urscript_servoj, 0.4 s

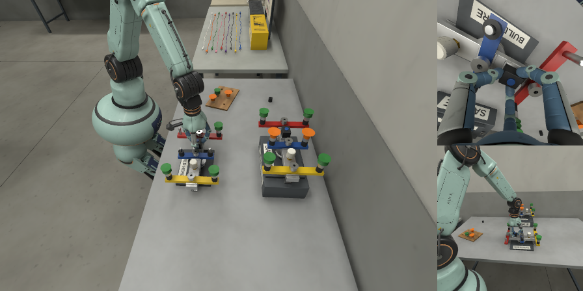R joints 40 17 117 9 38 -137, 307 -273 95, 1 -1 -100, 0 100 -1, 26, tips 0 -21 144, 19 10 144, -18 10 145. Torso joints 246. Base. Camera 455 -877 723, -7 68 -73, 100 7 -3
servoj([0.7006, 0.3026, 2.0484, 0.1652, 0.6613, -2.3922])
rq_move(208)
set_thumb([0.000, -0.021, 0.144])
set_index([0.019, 0.010, 0.144])
set_middle([-0.018, 0.010, 0.145])
set_torso([0.246])
set_base([0.000, 0.000, 0.0000])

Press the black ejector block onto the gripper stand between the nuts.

servoj([0.6999, 0.3011, 2.0477, 0.1617, 0.6679, -2.3882])
rq_move(205)
set_thumb([0.000, -0.023, 0.144])
set_index([0.020, 0.011, 0.144])
set_middle([-0.020, 0.011, 0.145])
